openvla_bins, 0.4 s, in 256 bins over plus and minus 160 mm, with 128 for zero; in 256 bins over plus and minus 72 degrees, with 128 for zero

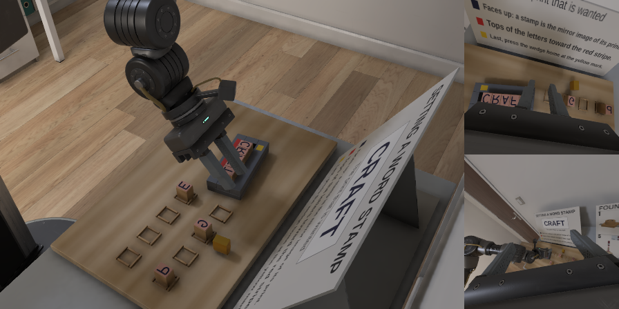R -258 -122 422, 93 10 34, 7 90 -43, 110. L 1 33 808, 54 77 33, -52 61 -60, 28. Camera 680, -3 -71 -70

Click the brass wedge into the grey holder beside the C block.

128 128 128 128 128 128 255 121 151 105 123 179 171 65
